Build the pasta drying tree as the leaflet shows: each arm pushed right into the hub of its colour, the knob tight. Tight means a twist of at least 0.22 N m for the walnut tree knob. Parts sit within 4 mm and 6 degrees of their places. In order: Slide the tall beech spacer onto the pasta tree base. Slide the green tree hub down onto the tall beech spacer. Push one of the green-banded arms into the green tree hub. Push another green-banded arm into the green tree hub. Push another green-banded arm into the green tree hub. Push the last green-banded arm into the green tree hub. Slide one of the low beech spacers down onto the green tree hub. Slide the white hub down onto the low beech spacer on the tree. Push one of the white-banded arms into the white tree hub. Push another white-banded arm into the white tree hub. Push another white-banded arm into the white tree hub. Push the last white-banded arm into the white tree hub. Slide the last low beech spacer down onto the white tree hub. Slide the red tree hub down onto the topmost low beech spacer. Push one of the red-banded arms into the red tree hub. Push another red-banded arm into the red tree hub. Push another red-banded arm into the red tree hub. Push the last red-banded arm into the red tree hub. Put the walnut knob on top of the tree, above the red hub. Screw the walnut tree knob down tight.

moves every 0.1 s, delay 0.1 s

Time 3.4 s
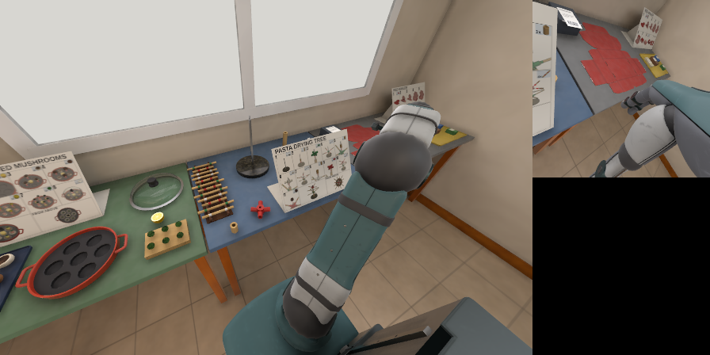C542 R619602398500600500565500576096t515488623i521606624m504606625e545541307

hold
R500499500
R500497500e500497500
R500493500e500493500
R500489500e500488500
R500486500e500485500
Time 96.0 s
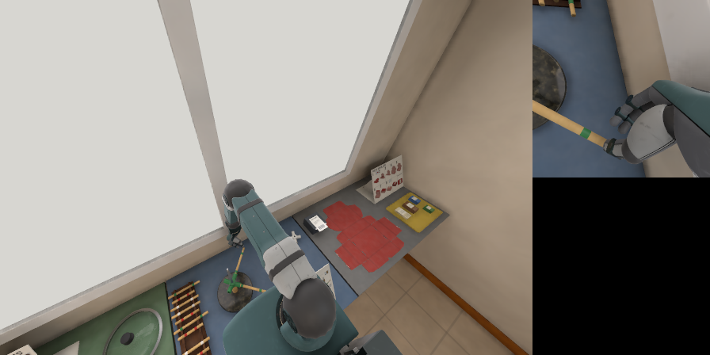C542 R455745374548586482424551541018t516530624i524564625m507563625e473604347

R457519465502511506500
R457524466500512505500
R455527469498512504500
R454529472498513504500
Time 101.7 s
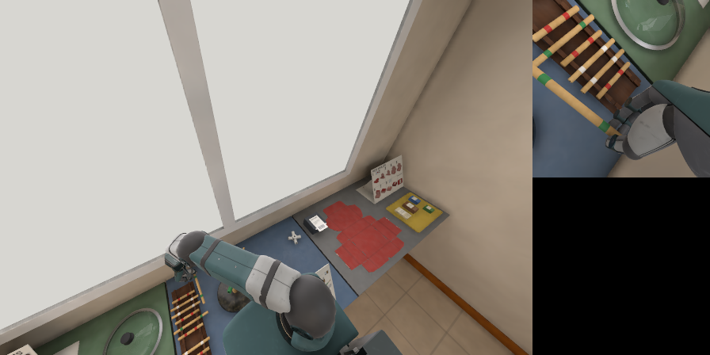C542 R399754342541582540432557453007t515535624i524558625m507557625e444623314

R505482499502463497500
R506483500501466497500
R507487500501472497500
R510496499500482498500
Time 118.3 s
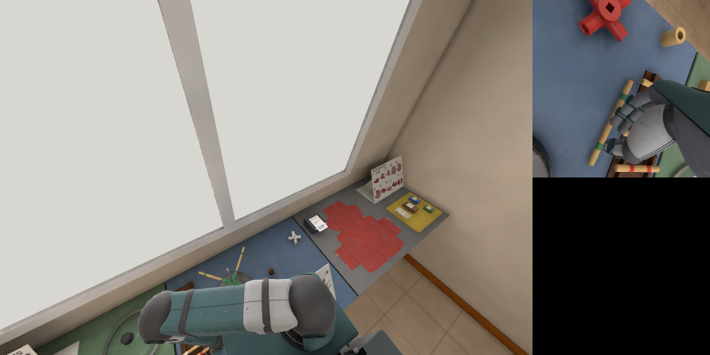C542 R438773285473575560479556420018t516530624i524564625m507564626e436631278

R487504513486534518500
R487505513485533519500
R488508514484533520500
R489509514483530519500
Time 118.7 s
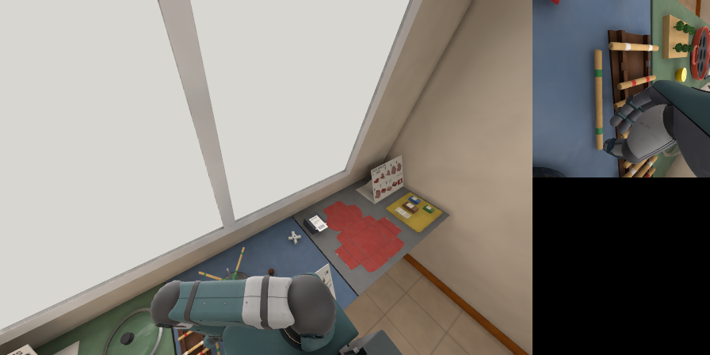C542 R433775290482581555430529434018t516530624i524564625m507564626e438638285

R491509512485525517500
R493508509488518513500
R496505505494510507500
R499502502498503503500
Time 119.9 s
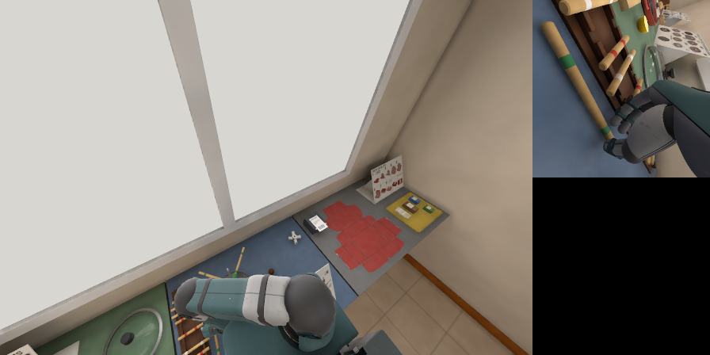C542 R429785295480587545409500459018t516530624i524564625m507564626e443652290

hold
Rt500506500i500496501m500494500
hold
Ri500495500m500494500
Rt500505500i500492499m500494499
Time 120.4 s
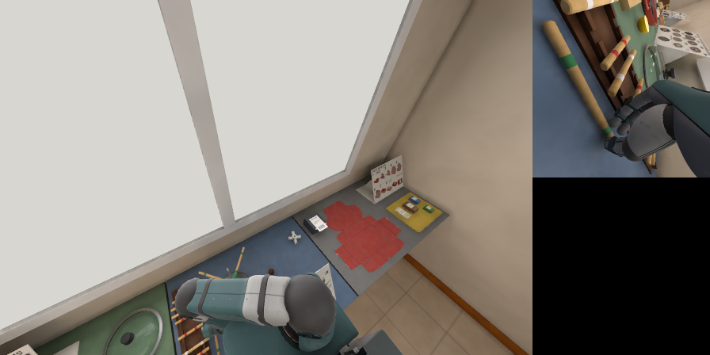C542 R429785295479587545409500459011t516534625i524562626m507559626e443652290

Rt499504500i500493499m500494499
Rt499501500i500499500m500494500
Rt500504499i499498499m499499500
Rt501507497i499497498m499499498
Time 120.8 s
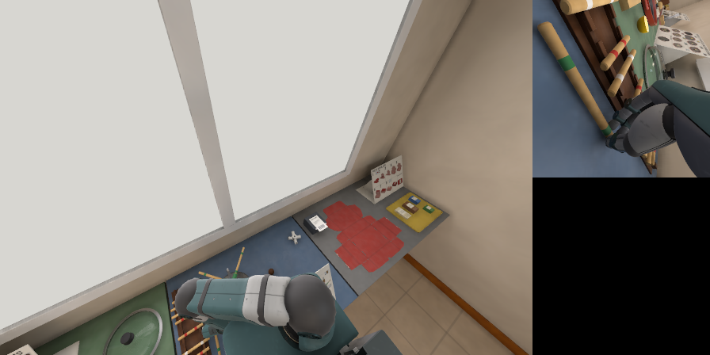C542 R428785295479587545409499459004t515536625i524557626m507553626e443652289

hold
Rt501507498i499494499m500496498
Rt501504499i499495499m500496499
Rt501505499
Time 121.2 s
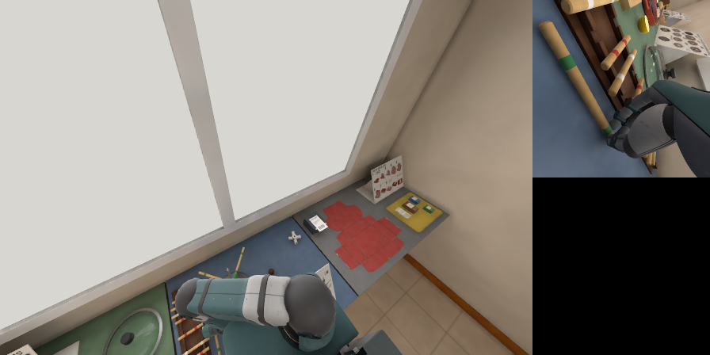C542 R429785295480587545409500459002t515538624i524556626m506554625e443652289

Rt501506498
R503501501498503499500t501507498i499495498
R508501503493508497500
R513502505490513495500
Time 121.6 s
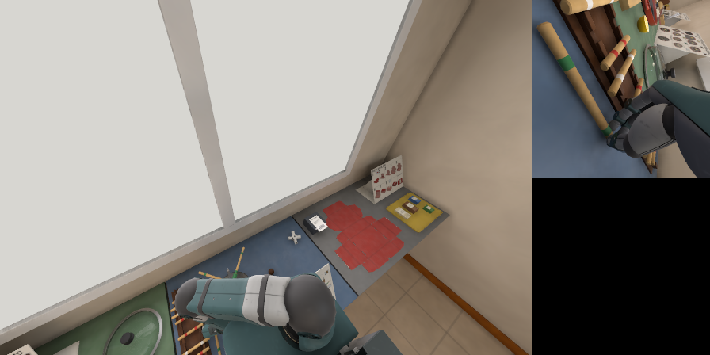C542 R429785295481588544408499461000t514540624i524555625m506552625e443651290

R515502506488515495500
R516503505489515496500
R516504505489516497500
R517504505489516498500
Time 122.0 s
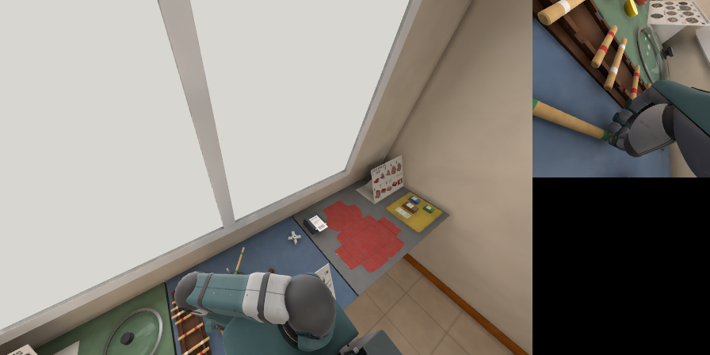C542 R434784297493595532402499481000t513541623i523551624m506553624e442648295

R518505506490516498500
R516504506491515499500t502504499
R516504505492514499500i500498500
R513504504494510499500t502502500i500498500m500501501
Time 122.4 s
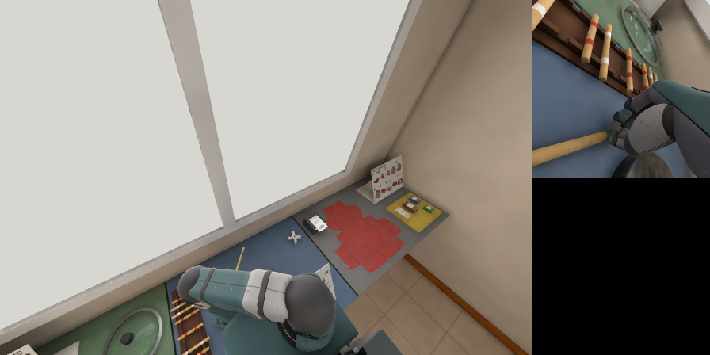C542 R441785298500598519400499502000t514542623i524555625m506550624e444649299

R508504502497505499500t502496500i500502499m500506501
R504504501499502499500t502490501i500506499m500511501
Rt501488501i499507499m500512501
Rt501489501i500506500m501512502
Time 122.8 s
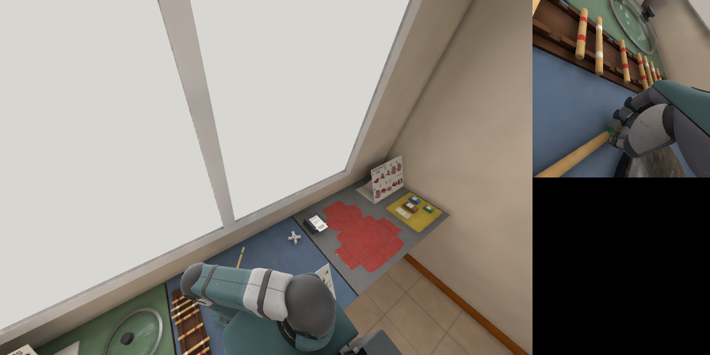C542 R443785299501599515400500509002t514539623i525559625m506554623e444649300

Rt501493501i499504501m501512504
Rt501498500m501511504
Rm501512505
Rt500501500m501512505
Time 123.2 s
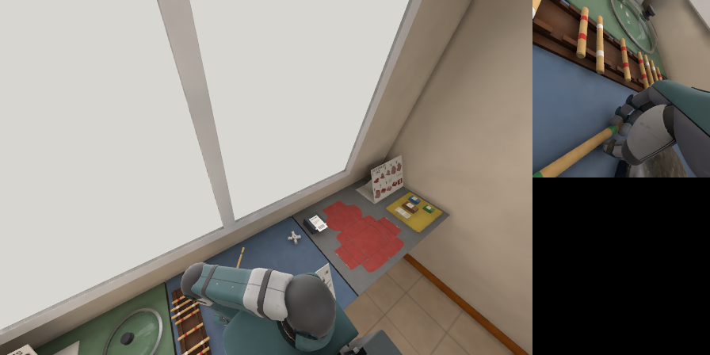C542 R443785299501599515400500509019t515529624i524565626m506560623e444649300

R499503500m501512505
Ri499499500m501512505
Ri499498500m502513505
Ri499497500
Ri499496499m502513504
Ri499495499m502513504
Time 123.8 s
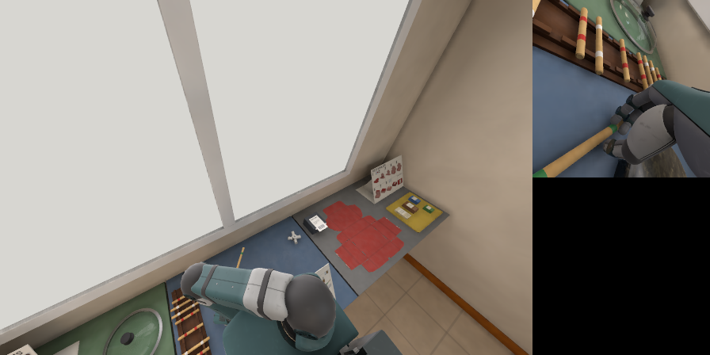C542 R443785299501599515400500509020t515529624i524567626m506562624e444649300

R500503500
R500499500i498494498m502514505
R499495499t500498500i498496498m501517504
R498494498500498500500i498496498m501517504
R498496497501497500500t500495500i498500499m501517502
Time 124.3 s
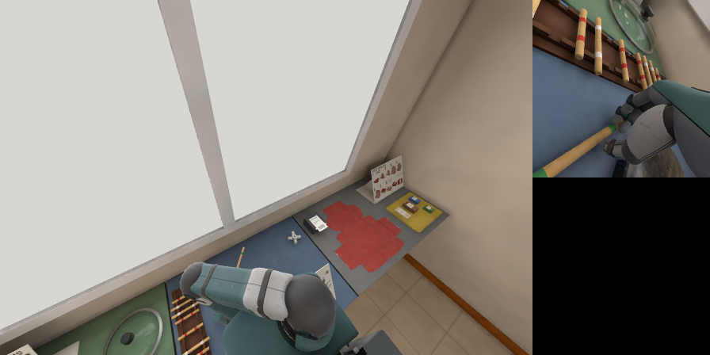C542 R444783298501599515400500509024t515529624i523565625m507571627e443647300

R499498497i500504500m500504499
R499498498501498499500t500494500i501508501m499496497
R499498498i501507501m499492497
R499498498501498500500t500494500i501508500m499497498
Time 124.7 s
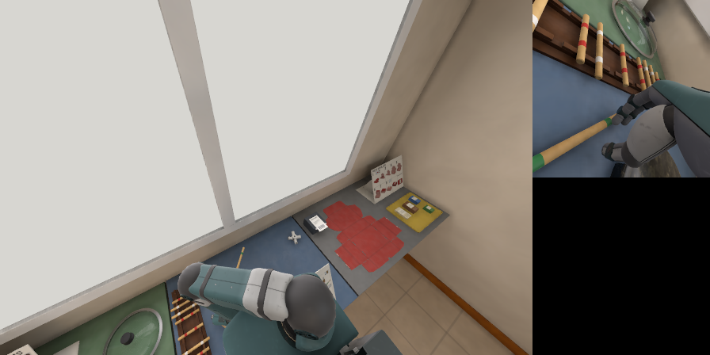C542 R443782298501599516400500506035t515524624i523568625m507579627e443647299

hold
R499499498501499500500t500494500i500506500m500504500
R499499498500499500500
R500498498501498500500t500494500i500505500m500506500
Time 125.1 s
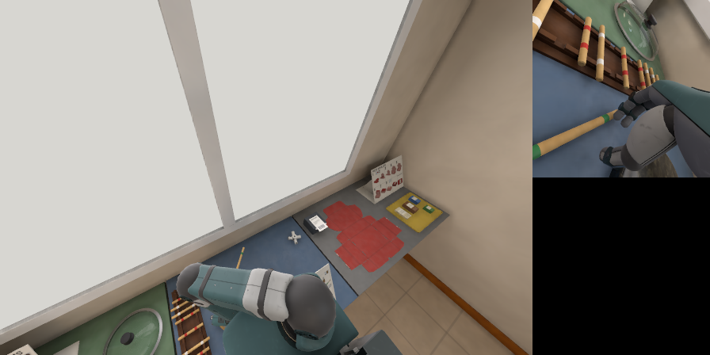C542 R443782297501598517400500504045t515517624i524578625m506577625e443646298

R500498498t500495500i500504500
Rt500494500i500505500m500506500
R499500499500499500500i500504500
Rt500497500
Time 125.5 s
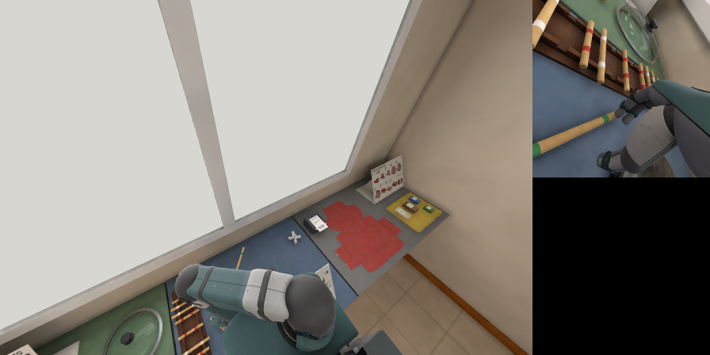C542 R443781296500598518400500502058t515511624i524583625m506584625e442646297

R500500500
Rt500496500i500504500m500503500
hold
hold
Rm500501500
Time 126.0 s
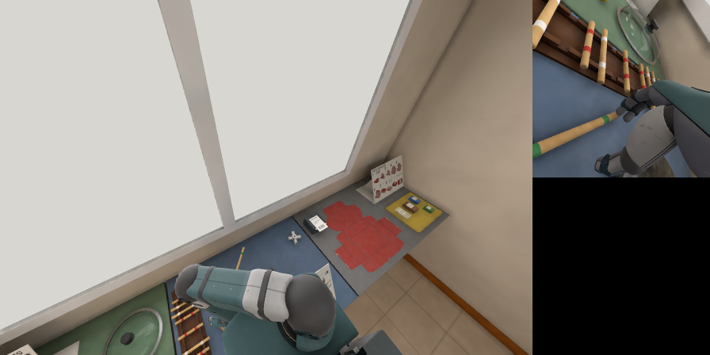C542 R442781296500598518400500501067t515506624i524588625m506588625e442645297

Rt500496500i500503500m500504500
hold
hold
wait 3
R497500492499498500500
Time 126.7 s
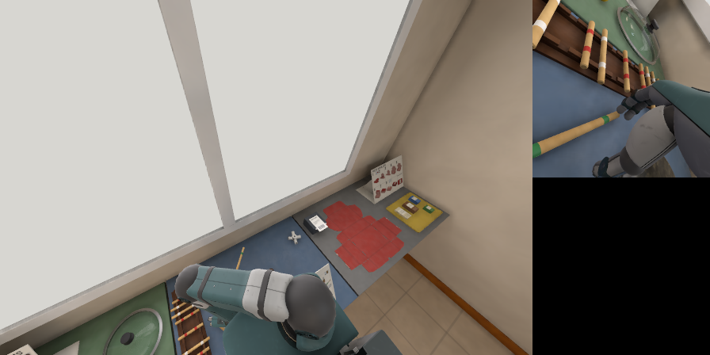C542 R442781296500598518400500501074t515502624i524591625m507591625e442645297

R495501484498496500500
R495504483498496500500
R496507488499497500500
R498509494
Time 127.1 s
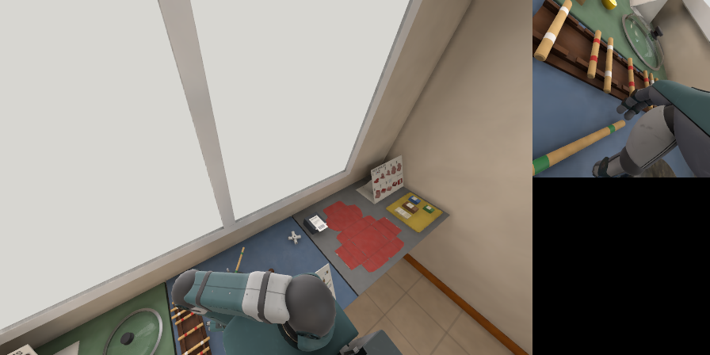C542 R441782292500599517400500498074t515502624i524591625m507591625e441646293

R500510497
R500507499
hold
hold
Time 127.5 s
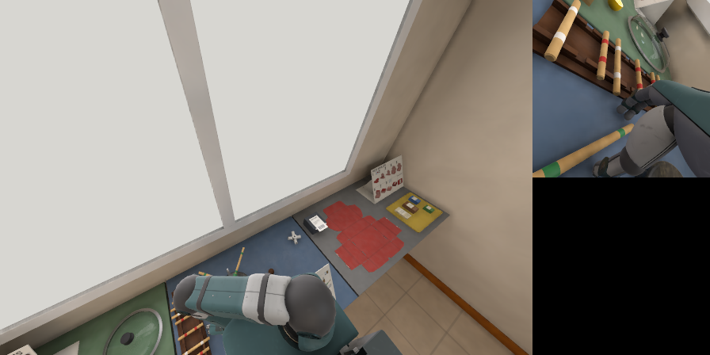C542 R440786290500599516400500496074t515502624i524591625m507591625e442649291

Rt501500500i500499500
Rt501505500i500497500m500498500
Rt500503500m500497500
Rt500504500
Rt500503500i500497500m500496500
Rt500504500m500498500
Rt500501500m500498500
Rt500504500i500498500m500498500
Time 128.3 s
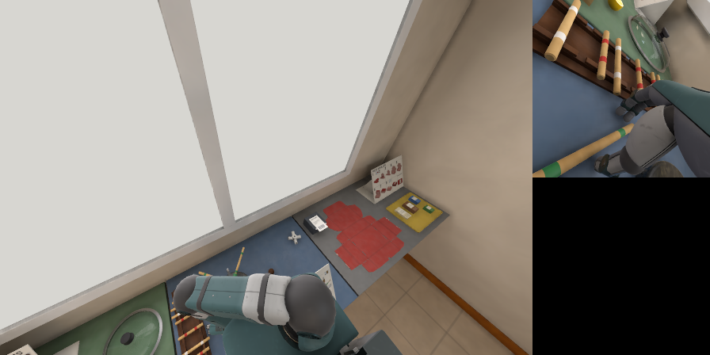C542 R440786290500599516400500496063t515508624i524586625m506586625e442649291

Rt500502500i500497500m500496500
R501500500499501500500t500504500m500498500
R501500500499502500500t500503500i500496500m500496500
R502500501499502500500i500498500m500499500
R502500501499502500500t500504500i500498500m500497500
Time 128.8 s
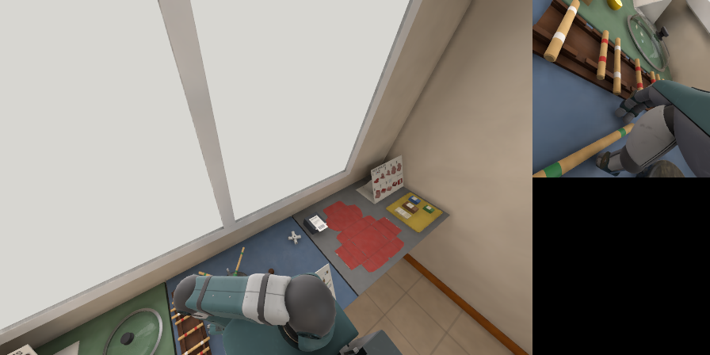C542 R441786290500599515400500498055t516512624i524582625m506582625e442649291

R502500501499502500500t499500500m500499500
R501500501498503500500t500504500i500497500m500497500
R501500501t500504500i500495500m500495500
R502500501499502500500i500495500m500495500
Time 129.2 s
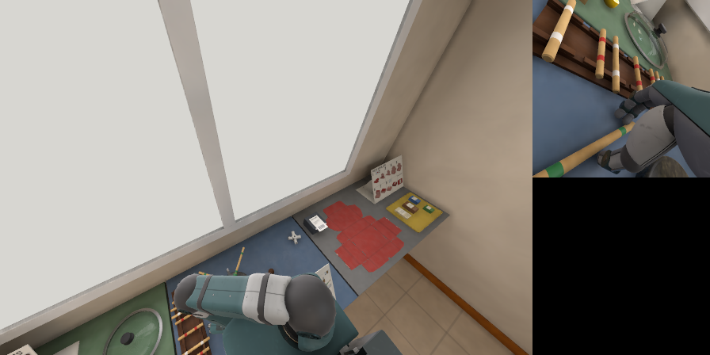C542 R441786290500599513400500501051t515514624i524580625m506581625e442649292

R502500501499502500500t500504500i500495500m500495500
R502500501498503500500t500504500i500495500m500495500
R502500501t500504500i500495500m500495500
R502500501499502500500t500504500i500495500m500495500
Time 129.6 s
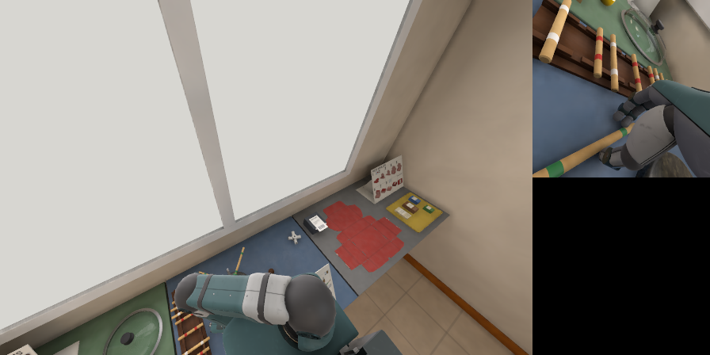C542 R442786290501599511400500505039t515519625i524573625m506574625e443649292

R502500501499502500500t500505500i500495500m500495500
R502500501498503500500t500505500i500495500m500494500
Rt501506500m500494500
R501501501499502500500t501506499
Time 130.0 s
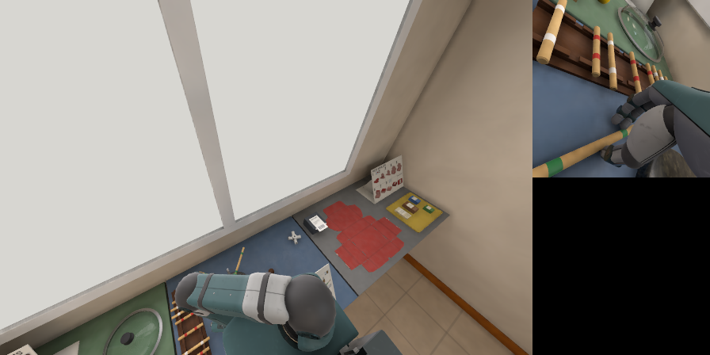C542 R443786290501600509400500508031t514522625i524567625m507570626e443649293

R501501501i500499500m500496499
Rt502508498i500497499m499495498
R501501501t502507499
Rt501503500i500499500
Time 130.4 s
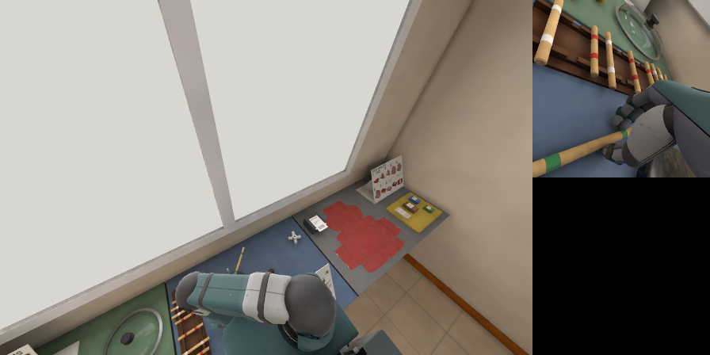C542 R443786291501600509400500509023t515528624i524564625m506567625e443649293

hold
Rt500501500
Rt500502500i500499500
hold
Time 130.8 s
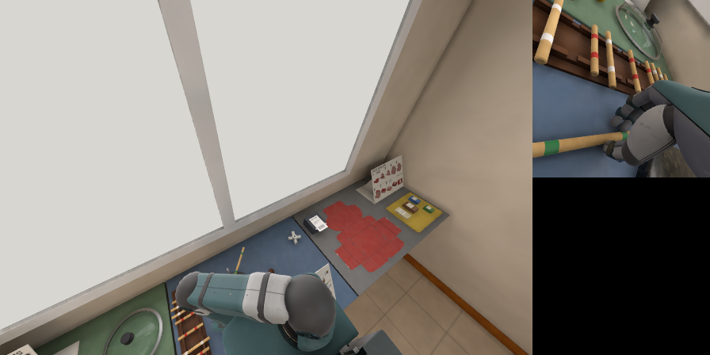C542 R443786291501600509400500509022t515528624i524564625m506566625e443649293

Rm500498500
Rt500503499i500499500m500497500
hold
Ri500499500
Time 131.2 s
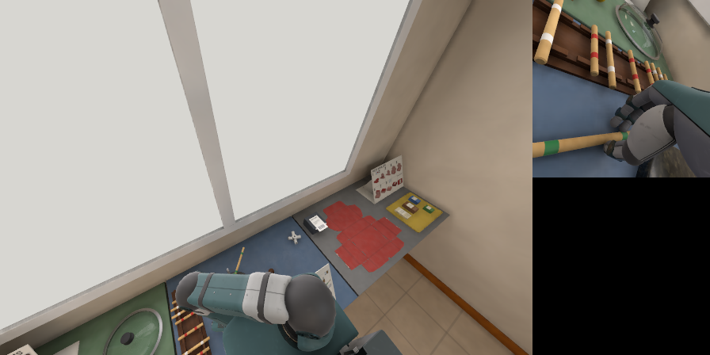C542 R443786291501600509400500509020t514529624i524562625m506566625e443649293

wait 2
Rt500501500m500499500
Rt500499500m500499500
Rt500498500i500503500m500502500
Rt500496500i500504500m500504500
hold
Rt500499500
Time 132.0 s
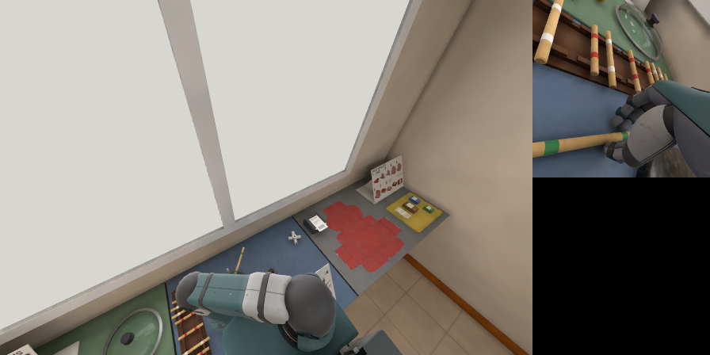C542 R443786291501600509400500509026t514526624i524565625m506569626e443649293

Rt501500500i500503500
Rt501499500i500503500
R501500502500501500500
R502500506500503500500m500499500
R503500509500504500500
R504500511500504500500
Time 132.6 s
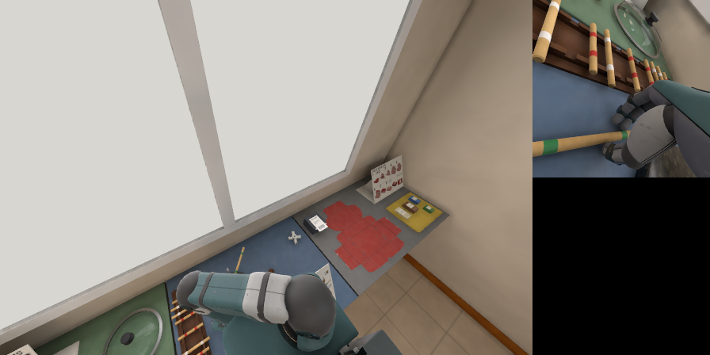C542 R443786292501600509401500511029t514525624i524568625m506570626e443650295

R504500511500504500500t501500501
R503499511500504500500
R503499510500504500500i500501500
R503500510500504500500
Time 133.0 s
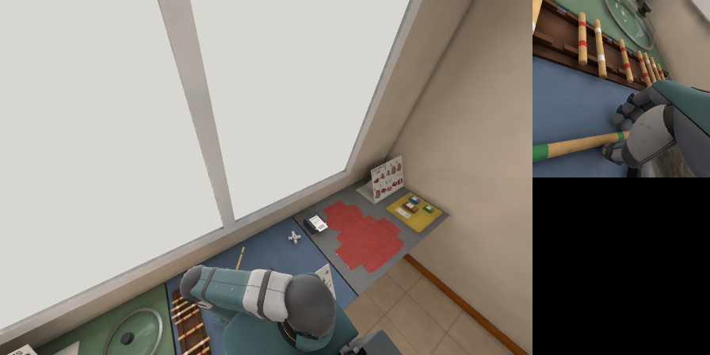C542 R445786296502600508401500517029t515524625i524569625m506569626e444650300

R503500508500503500500
hold
hold
hold
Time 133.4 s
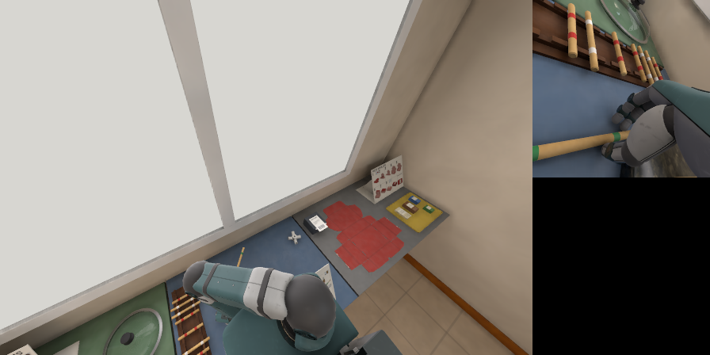C542 R446786299502600508402500520030t515525625i524569625m506569626e445650302

hold
R501494500
R502488498498502498500
R505484492491508493500
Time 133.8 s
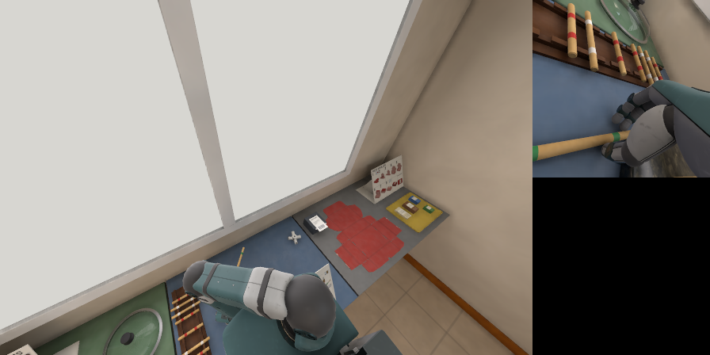C542 R446784299502600508402500520030t515525625i524569625m506569626e444647302

R509484484485514487500
R513486478482519483500
R516487475482522482500
R518489474484524481500
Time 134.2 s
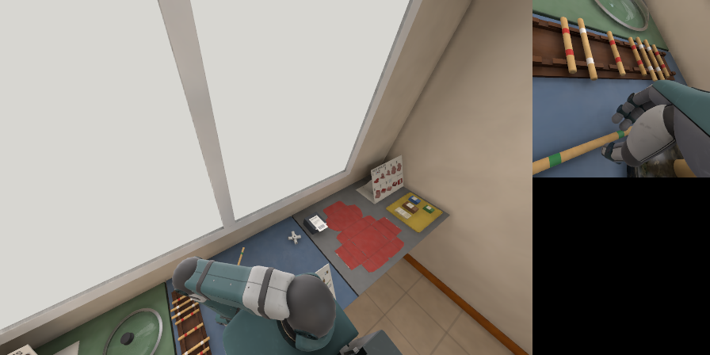C542 R450779292517598488408520535030t515525625i524569625m506569626e441638300

R520492472486525481500
R521496471489526481500
R522499471492526482500
R519502476496521486500
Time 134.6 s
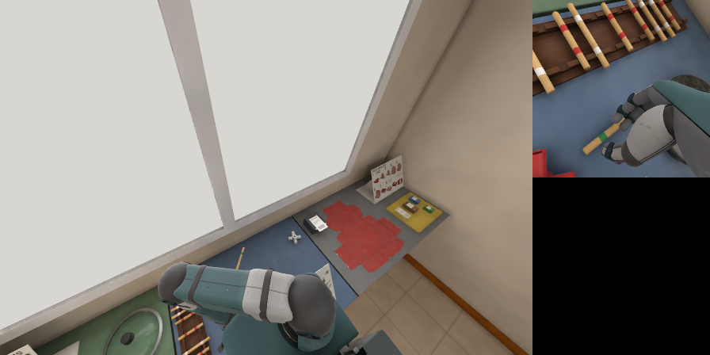C542 R459775278532585458439553559030t515525625i524569625m506569626e437631289

R514503483498514491500
R507502491499507496500
R502501497
R500500500500500500500
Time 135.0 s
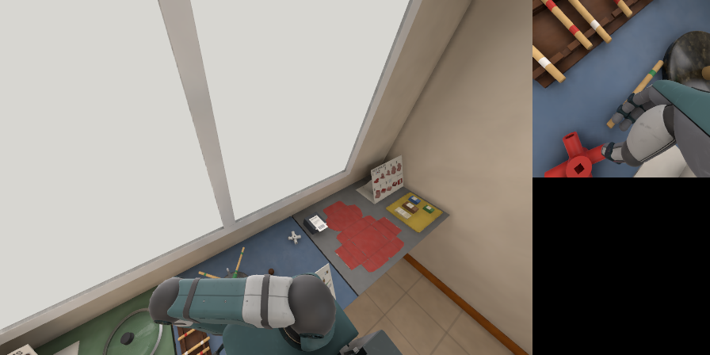C542 R464775272533580450456560567030t515525625i524569625m506569626e436632283

R500500500
R500501500
R501506500
R501511500
R501512500
